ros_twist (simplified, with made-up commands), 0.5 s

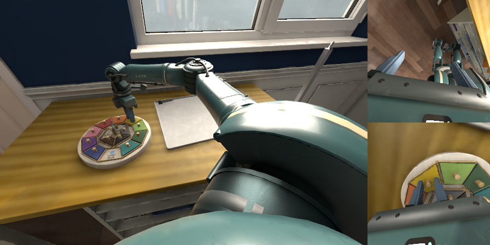R 583 -318 48, 0 0 -100, -99 16 0, 25. L 277 311 423, 0 0 -100, 0 -100 0, 110. Base. Head -52 40. Camera 82 -67 446, 47 -60 -64, -79 -61 0

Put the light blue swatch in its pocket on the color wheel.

right_twist: {linear: {x: -0.103, y: -0.094, z: 0.101}, angular: {x: 0.00, y: 0.00, z: 0.00}}
right_gripper: {position: 0.025}
left_twist: {linear: {x: 0.000, y: 0.000, z: 0.000}, angular: {x: 0.00, y: 0.00, z: 0.00}}
left_gripper: {position: 0.110}
cmd_vel: {linear: {x: 0.000, y: 0.000}, angular: {z: 0.000}}
head: {pan: 0.00, tilt: 0.00}
